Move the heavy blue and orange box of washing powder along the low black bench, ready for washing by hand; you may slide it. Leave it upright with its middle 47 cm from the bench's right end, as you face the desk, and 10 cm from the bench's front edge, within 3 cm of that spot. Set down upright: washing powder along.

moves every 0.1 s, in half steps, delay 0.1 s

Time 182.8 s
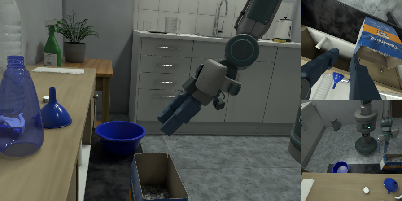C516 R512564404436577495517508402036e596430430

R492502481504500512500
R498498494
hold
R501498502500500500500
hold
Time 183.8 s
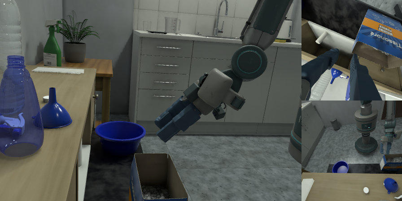C516 R511565400431572498516512402036e595434424

R502494503
hold
hold
hold
R497506492
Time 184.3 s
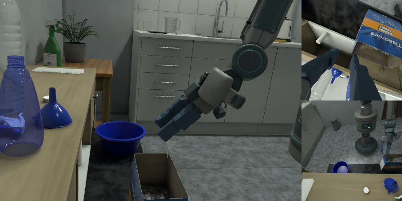C516 R511565400431572498516512402036e595434424

R492516483
R482538481500502500500
R473552488
R471558502
R473550511
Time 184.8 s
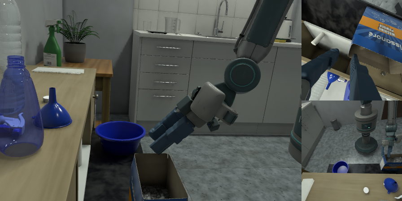C516 R507574397431573499515513402036e591441421

R478538517
R481532518
R487520513
R493512508
hold
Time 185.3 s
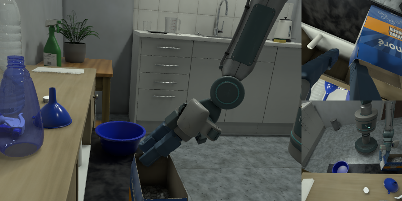C516 R502583400431573498516512402036e585450421

R500500503
hold
R500498503500500500464
hold
hold
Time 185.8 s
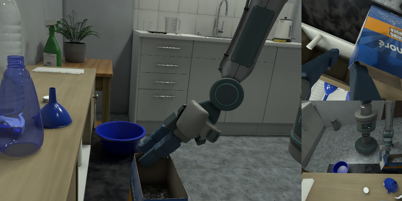C516 R501584400431572498516513402035e585451421

hold
hold
hold
hold
hold
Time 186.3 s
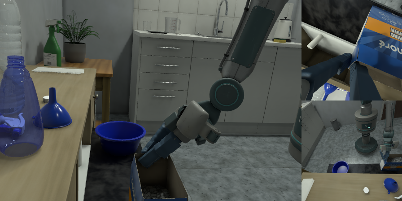C516 R501584400431572499516514402002e585451421

R497494510
R495492522
R489490544
R483490565
R474490587
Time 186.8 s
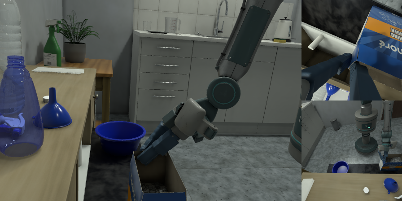C516 R500584405431572498517513402002e584451424

R471490599
R469490606
R471490605
R470490603
R471490605
